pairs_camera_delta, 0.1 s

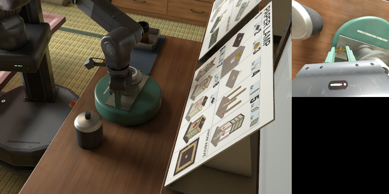R -92 11 1112, -5 73 68, -2 -68 73, 33. Camera 849, 5 -73 -68

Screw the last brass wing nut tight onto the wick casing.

position x=+0 y=+1 z=+0 rotation rx=-1.4 ry=+21.1 rz=+19.6 grip=-9
